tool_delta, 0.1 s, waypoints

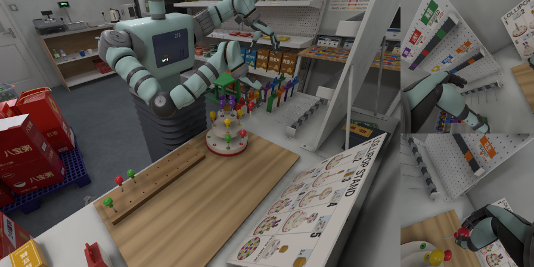R 172 363 646, -4 100 -8, 89 0 -46, 19, tips 13 23 104, 18 54 105, 4 54 105. L 235 220 805, 0 100 0, -96 0 28, 81, tips 13 10 103, 18 -89 104, 3 -90 105. Base. Camera 577, -4 61 79, 100 7 0

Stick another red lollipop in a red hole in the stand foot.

R522491519500501496486t500511497i499495499m500494498 L501500500 B500500500
